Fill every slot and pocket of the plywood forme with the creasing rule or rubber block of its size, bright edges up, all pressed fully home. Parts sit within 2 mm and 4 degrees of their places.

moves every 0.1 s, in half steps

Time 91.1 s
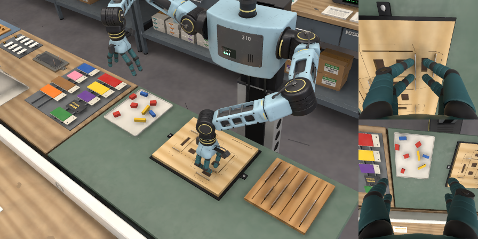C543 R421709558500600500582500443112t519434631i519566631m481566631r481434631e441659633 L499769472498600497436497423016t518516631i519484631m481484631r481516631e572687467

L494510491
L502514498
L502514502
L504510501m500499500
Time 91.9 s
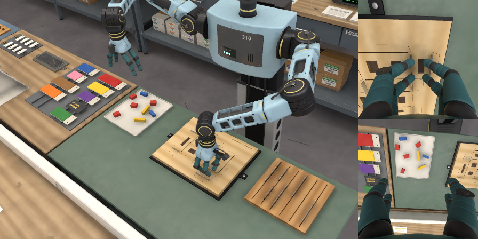C543 R421709559500600500582500443112t519434631i519566631m481566631r481434631e441658632 L498771471497600496436495423015t518516631i519485630m481485630r481516631e571688468

L504470499500502500500t500524500i500468500m500468500r500524500
L510454498500508500500t500534500i500458498m500457498r500534500
L520452496500518500500t500537500i500461499m500461499r500539500
L534454488500528500500t500528499i500473499m500473499r500531499
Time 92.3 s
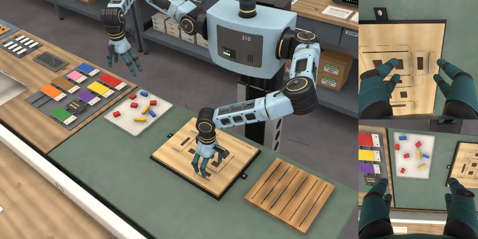C543 R421709558500600500582500443112t519434631i519566631m481566631r481434631e441659633 L499765471497600496433495426086t518550632i519448631m481447631r481547632e574685467

L547456481500538500500i500486500m500487500
L562456473502544500500e561476491
L574458469502546498500e570474494
L579458466502546498500r500501500
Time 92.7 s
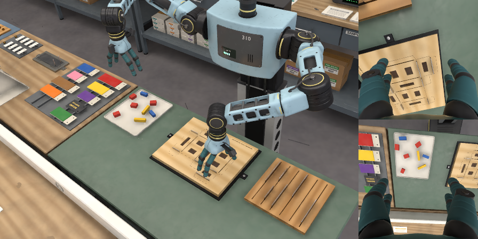C543 R421709558500600500582500443112t519434631i519566631m481566631r481434631e441658633 L508758467496600498417495445112t518565631i519434631m481434631r481566631e584681465

L581458465502546498500
L581458467502546498500
L581458467502546498500
L581458465499546496500
